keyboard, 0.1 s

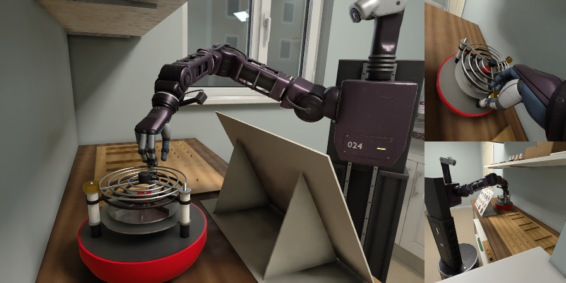R -117 198 594, 4 100 -3, -48 0 -88, 25, tips 13 21 105, 20 58 105, 5 58 105, -8 34 55, -18 33 50. Base. Camera 375, 1 25 97, 100 -2 0

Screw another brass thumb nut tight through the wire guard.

> a10 w2 x1
